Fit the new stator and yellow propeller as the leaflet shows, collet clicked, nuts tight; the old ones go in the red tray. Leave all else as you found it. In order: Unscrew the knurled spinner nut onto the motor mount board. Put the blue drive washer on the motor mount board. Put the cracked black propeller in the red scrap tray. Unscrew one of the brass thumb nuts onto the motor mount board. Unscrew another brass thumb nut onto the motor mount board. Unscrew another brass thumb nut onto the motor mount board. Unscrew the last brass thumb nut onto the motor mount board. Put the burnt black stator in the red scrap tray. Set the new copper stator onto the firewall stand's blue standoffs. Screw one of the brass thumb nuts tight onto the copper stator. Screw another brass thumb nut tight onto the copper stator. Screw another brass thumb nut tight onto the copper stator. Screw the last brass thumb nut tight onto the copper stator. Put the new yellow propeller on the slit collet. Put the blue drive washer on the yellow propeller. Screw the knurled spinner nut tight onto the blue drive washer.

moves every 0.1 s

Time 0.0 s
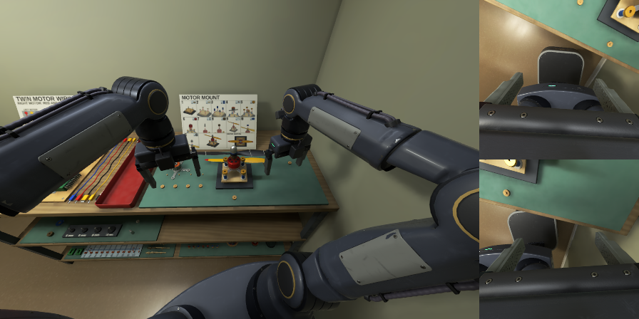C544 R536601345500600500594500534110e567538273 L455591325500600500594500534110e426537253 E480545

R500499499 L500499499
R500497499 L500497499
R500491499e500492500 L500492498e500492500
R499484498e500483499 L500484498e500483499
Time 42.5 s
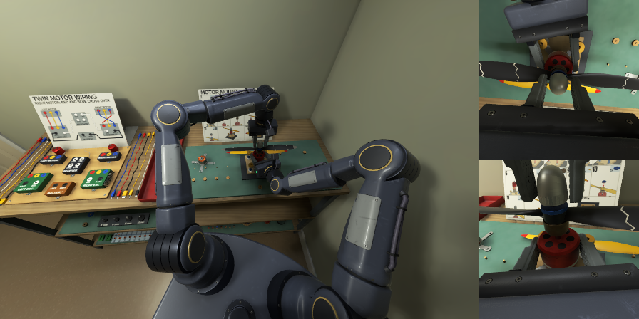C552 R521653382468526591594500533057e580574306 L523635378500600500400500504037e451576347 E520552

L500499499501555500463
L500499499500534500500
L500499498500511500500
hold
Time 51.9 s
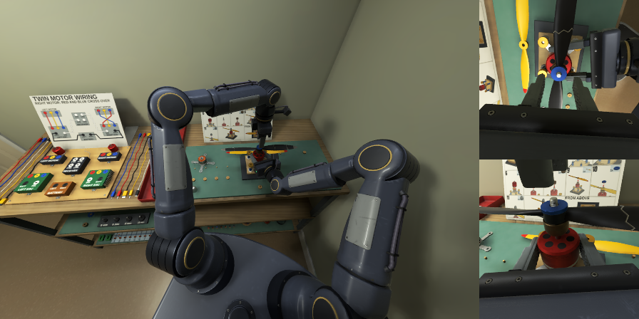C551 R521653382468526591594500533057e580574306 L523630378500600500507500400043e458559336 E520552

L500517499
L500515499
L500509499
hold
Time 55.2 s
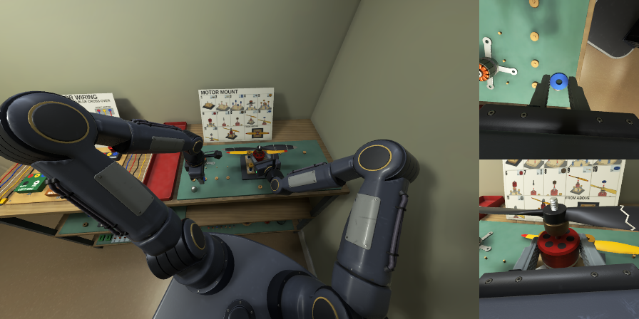C551 R521653382468526591594500533057e580574307 L458658347500600500507500400028e428542299 E520552

L496553498
L500543498
L501529498e496518526
L501518499
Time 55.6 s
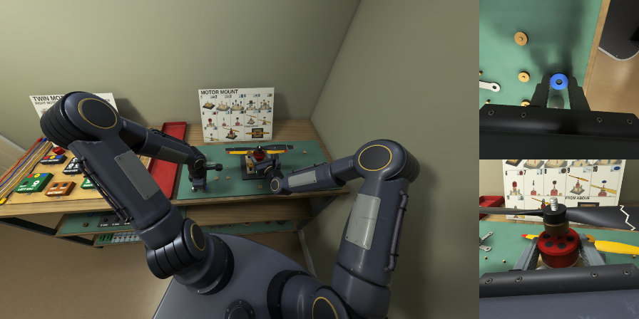C551 R521653382468526591594500533057e580574306 L457675346500600500507500400028e425551315 E520552

L500510499
L500505499500500500500
L501501499
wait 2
L501500499500500500514
hold
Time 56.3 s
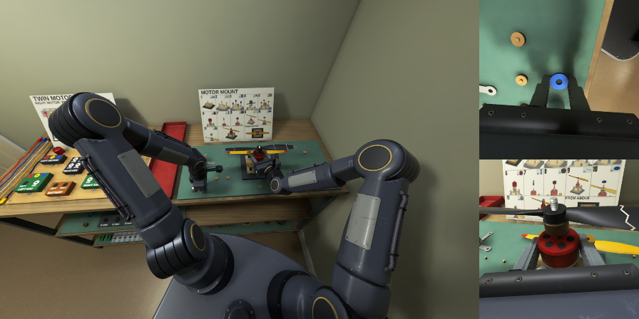C551 R521653382469526591595500533057e580574307 L457678346500600500507500400028e425553318 E520552

hold
hold
hold
hold
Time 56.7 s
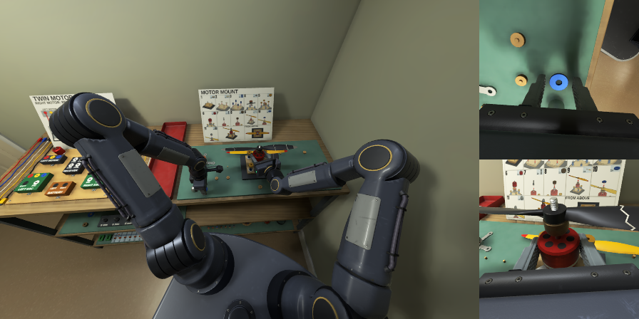C551 R521653382468526591594500533057e580574307 L457678346500600500507500400042e425553318 E520552

L500492500
L500480500
L500466499
L500453499
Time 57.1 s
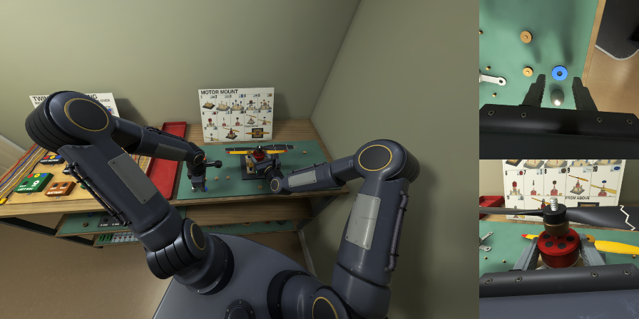C551 R521653382468526591594500533057e580574307 L457667346500600500507500400042e425549311 E520552

L503446500
L508445502
L516450506
L524455510
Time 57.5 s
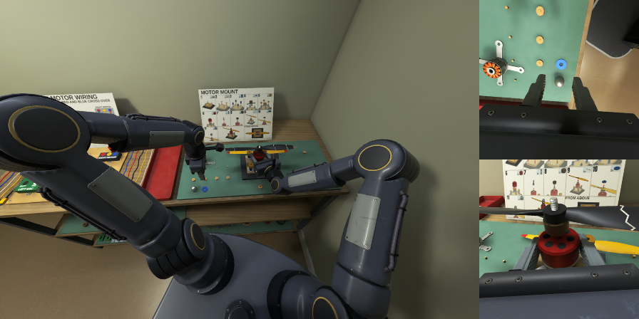C551 R521653382468526591594500533057e580574307 L462644349500600500507500400042e429540294 E520552

L531464514
L539471518
L545479521
L550485524
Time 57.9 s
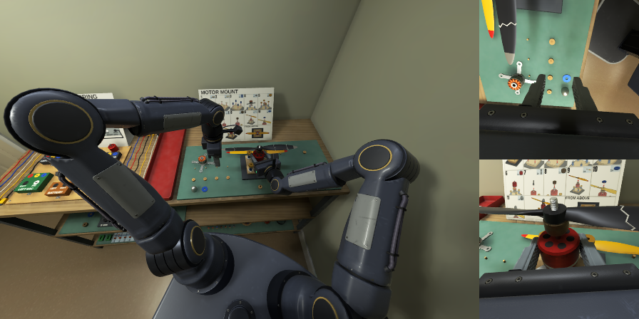C551 R521653382468526591594500533057e580574307 L477633356500600500507500400042e431542302 E520552

L552491525
L552496524
L553499524501501499500
L552499524e530522542
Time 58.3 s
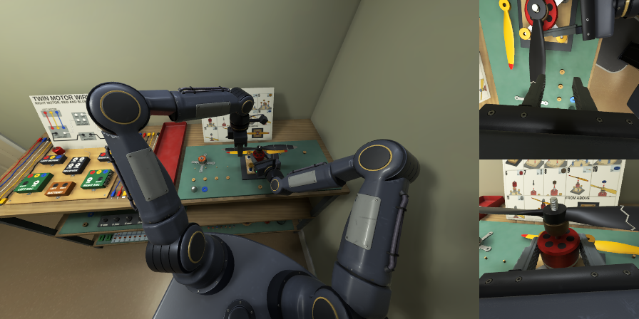C551 R521653382468526591594500533057e580574306 L503631369500600500506500400042e440550322 E520552

L550499524
L545500521
L537501517
L523502510
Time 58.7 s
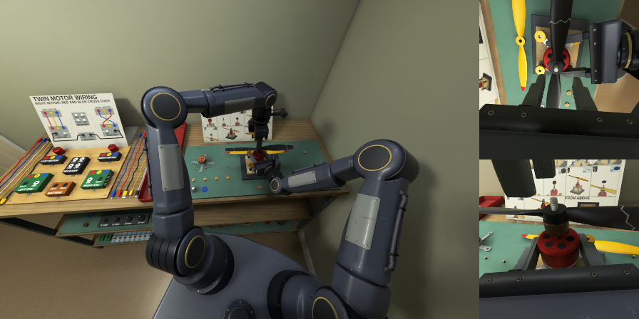C552 R521653382468526591594500533057e580574306 L521632377500600500506500400042e454559335 E520552

L511501505
L504500501
hold
hold
hold
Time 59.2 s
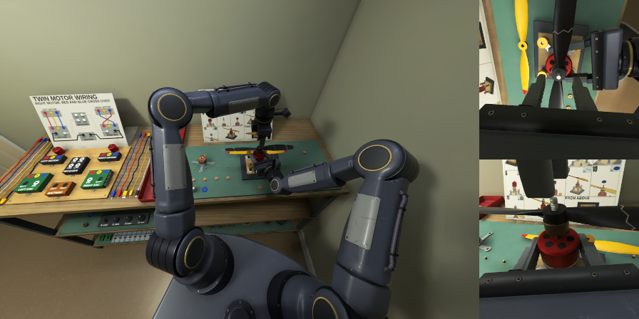C552 R521653382468526591594500533057e580574307 L523632378500600500506500400042e457560337 E520552

L500508499500499500500
L500516499500497500500
L500518499
L500515499
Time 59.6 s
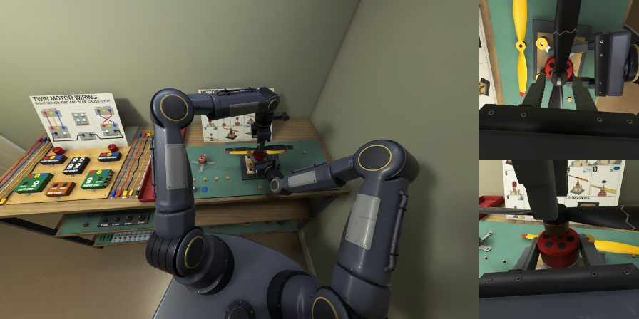C552 R521653382468526591594500533057e580574306 L523638378500600500509500400042e457562338 E520552

L500509499
hold
L500500499
L500500499500500500460
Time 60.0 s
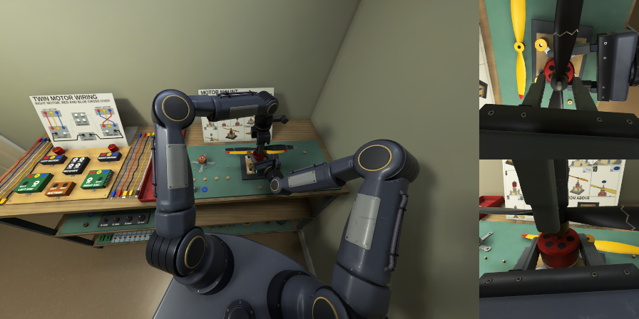C552 R521653382468526591594500533057e580574307 L523640379500600500509500400042e458562338 E520552

L500499499500500500460
L500499499500500500460
hold
L500499499500500500461
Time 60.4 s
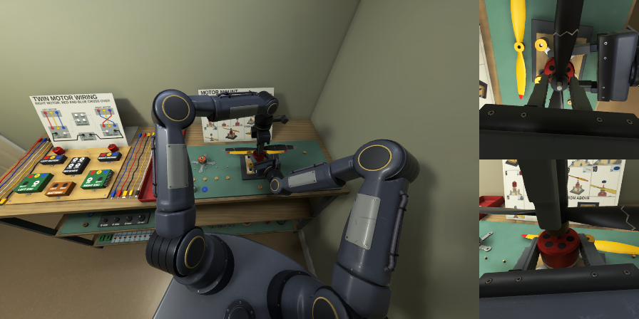C552 R521653382468526591594500533057e580574307 L523640379500600500509500400026e458562338 E520552

hold
hold
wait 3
L500486498
L499473498
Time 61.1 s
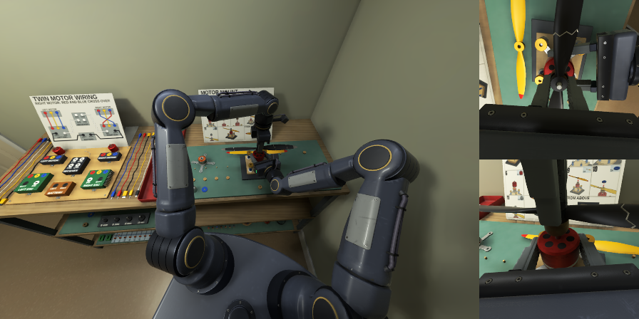C552 R521653382468526591594500533057e580574306 L523638379500600500509500400025e457562338 E520552

L494473498
L486480498
L470490497
L455498495e467491486
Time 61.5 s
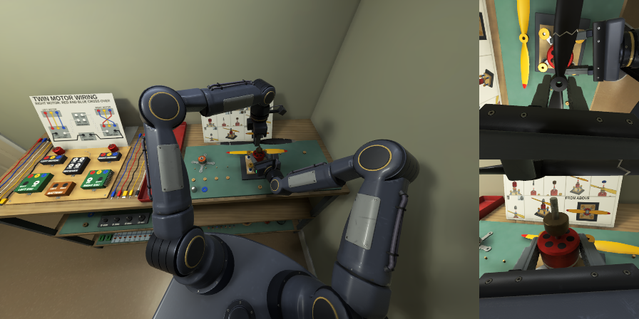C552 R521653382468526591594500533057e580574307 L515630378500600500509500400025e452557333 E520552

L443501495e461490481
L438501494e462488475
L438501494500499501500e467488472
L439503494500497501500
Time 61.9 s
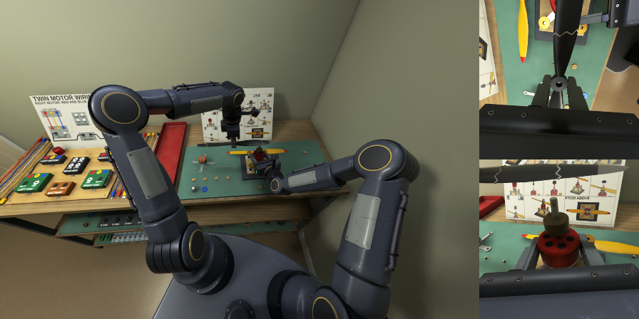C551 R521653382468526591594500533057e580574307 L490630376500600500509500400025e436552322 E520552

L437505495500491500500
L439507495500484500500
L439510495500476501500
L439513496500469501500
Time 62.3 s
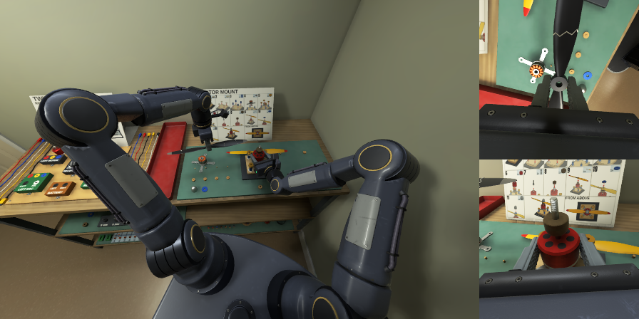C551 R521653382468526591594500533057e580574307 L462634375500600500533500406025e427547310 E520552

L440514497500466500500
L439515497500464500500
L441515497500464500500
L440515498500463500500
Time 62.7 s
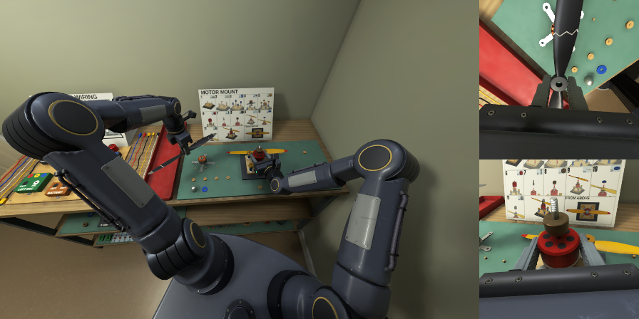C551 R521653382468526591594500533057e580574307 L435641374501600500577500436025e424546305 E520552

L441517502500464501500
L444520509500466501500e484516515
L453523522500470500500
L460526534501474500500
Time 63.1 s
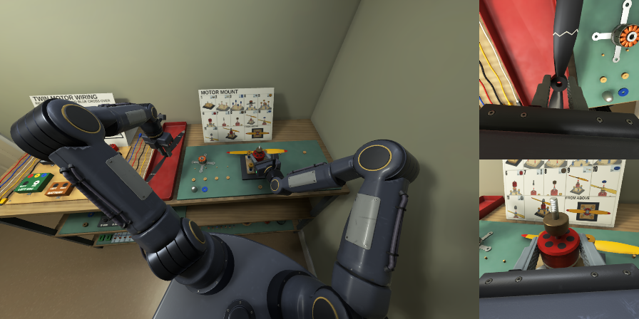C551 R521653382468526591594500533057e580574307 L413649377500600499598499478025e418553311 E520552

L471528544501481501500
L480528548500486501500
L488530540500491501500
L493533529501494501500
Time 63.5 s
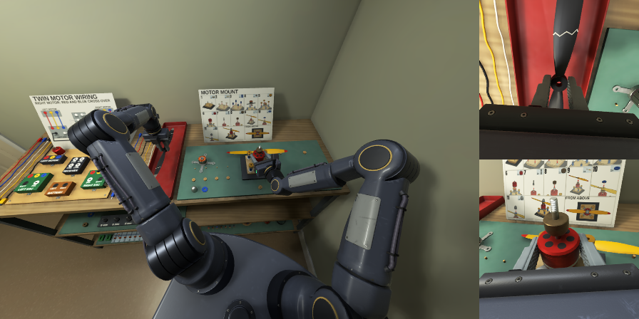C552 R522653382468526591594500533057e581574306 L400664398501600499600500507025e415571329 E520552

L497534516
L501533506
L502524501501500500500
L502513500
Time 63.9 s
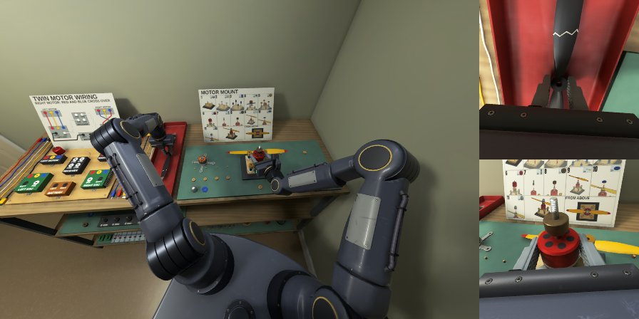C552 R522653382468526591594500533057e581574306 L399677402500600499599500510025e414581335 E520552

L502505499
hold
hold
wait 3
L502499500
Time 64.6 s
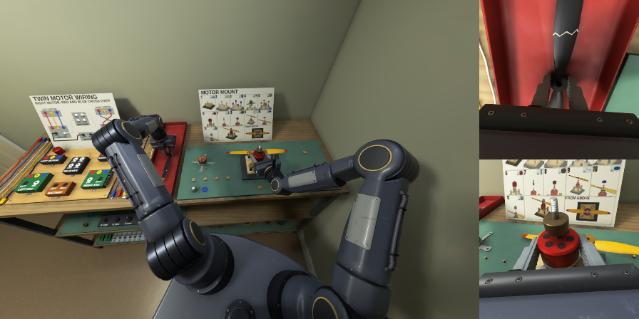C552 R522653382468526591594500533057e581574306 L399680403500600500599500510025e414582335 E520552

hold
L501499499
hold
hold
R501492499 L500499498500500500517
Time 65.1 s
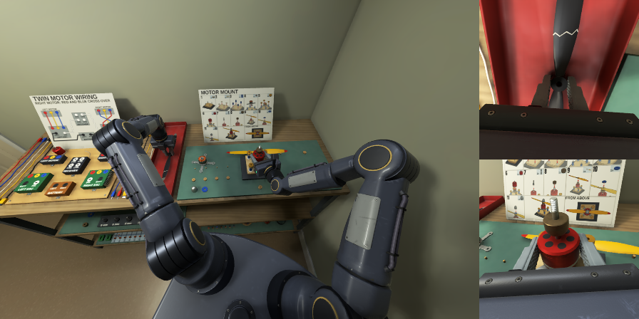C552 R522653382468527591594500533057e581574306 L400680403500600500599500510025e414582335 E520552

R501484499
R500479498
R500480498 L501499499
R500482499
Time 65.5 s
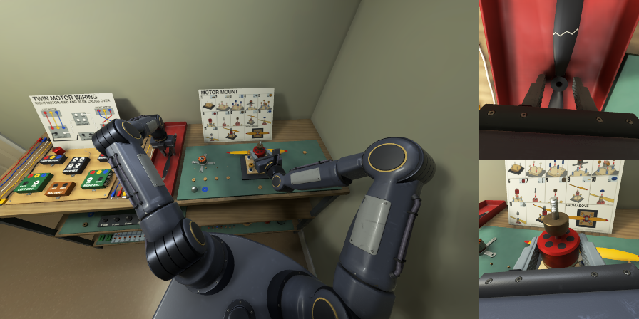C552 R522646382469527591595500533057e581568303 L400680403500600500599500510042e414582335 E520552

R501484499
R501489499
hold
hold
hold
